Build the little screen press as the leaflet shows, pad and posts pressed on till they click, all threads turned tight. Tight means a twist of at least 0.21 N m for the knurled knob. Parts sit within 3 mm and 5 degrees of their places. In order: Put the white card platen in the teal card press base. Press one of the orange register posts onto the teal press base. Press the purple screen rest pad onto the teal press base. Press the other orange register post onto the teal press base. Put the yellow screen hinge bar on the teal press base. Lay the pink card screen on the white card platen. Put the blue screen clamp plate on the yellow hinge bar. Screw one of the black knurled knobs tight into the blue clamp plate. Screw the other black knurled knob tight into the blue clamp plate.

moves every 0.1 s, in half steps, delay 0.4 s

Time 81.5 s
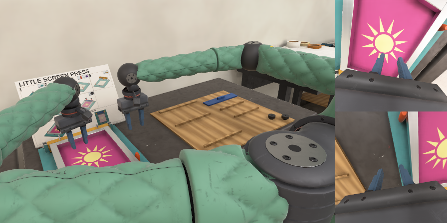C527 R461625463500600500417500445044e584565494 L413626434500600500430500429035e408567307

R592494563e585506528 L584498574500478500500e506510599
R592490563e584502524 L583492574500480500500e511502600
R592492562e583504520 L582498572500480500500e516504603
R589490560 L580498573502478500500
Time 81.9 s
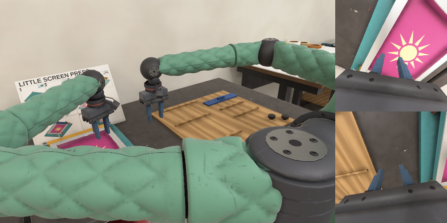C527 R480624476500600500417500445044e604564503 L430626449500600501442501418035e408566324

R592492563 L585496576502478500500
R590492562 L582496572500480500500
R592492563e582502506 L583496574500480500500e531504606
R592492562e579500503 L582496572500480500500e534502603
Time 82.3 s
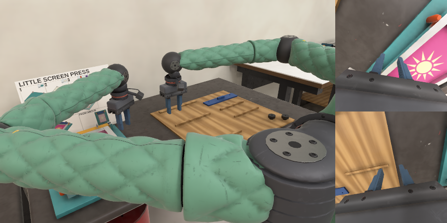C527 R500623489500600500416500445044e625564509 L448626465500600500456500410035e410567344

R590490562e579504501 L584496572502480500500e542502601
R592492562e582508498 L584498574502478500500
R592492563e577508495 L583496574500478500500
R590492562e572502492 L582496572500480500500
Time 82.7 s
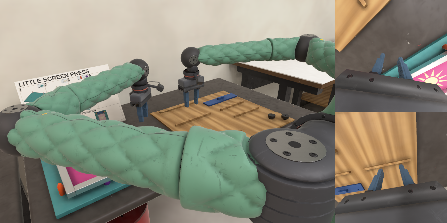C527 R520622503500600500416500445044e646564511 L466626481501600500471500404035e416567365

R592494563 L584498574500480500500
R590490562 L581494575502478501500
R587492561 L580496571502478501500e566506591
R587492561e527500493 L579498569502480500500e571504587
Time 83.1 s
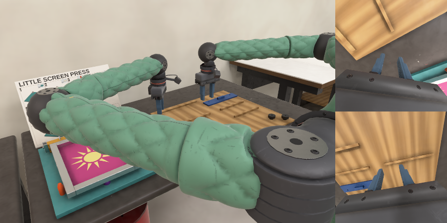C527 R539621516500600500416500445044e666563510 L484626496501600500487500401035e425566384

R587492559 L579496569502480500500e576508588
R589494560e531504490 L580500573500478500500e582512587
R587488561e551512483 L580494573502480500500e584506582
R587492559e551518481 L577498569502480500500e586514579
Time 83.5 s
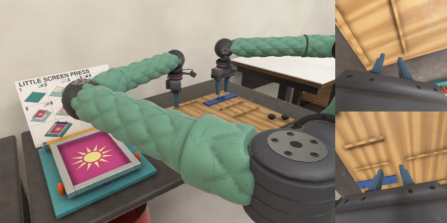C527 R560620530500600500416499445044e684564506 L503626513500600500503500400035e438567403

R590490562e547506482 L580494571502478500500e596510577
R589492560 L582496572502478500500e604508577
R587490561 L580498571502480500500
R587490561 L580498571502480500500
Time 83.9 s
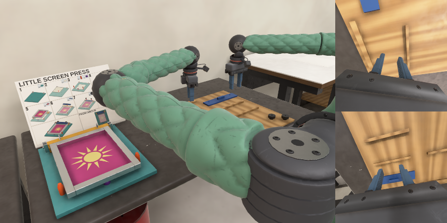C527 R579619543500600499416500445044e699563502 L520626528500600500518500402035e454567420

R587490561 L580496571502480501500
R589492560e524502488 L580496571500480502500e636510565
R587492559e520500489 L577504569500478500500e641510560
R587490561502502500500e515502492 L572514564502478500500
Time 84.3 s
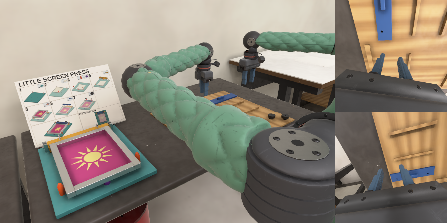C527 R599618556500600499416499445044e711564496 L539626544501600500534500406035e474567434

R585490561e509508496 L550528543502486500500
R580490556e505504497 L521536519
R565490544 L503526503
R550490533 L497510497
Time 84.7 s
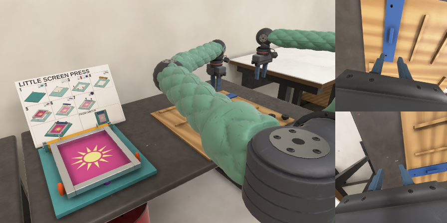C527 R619617570500600499416499445044e719564492 L556627560501600499549499413035e499567446

R534492522 L497494497502500501500
R526496514
R519496512
R517496510
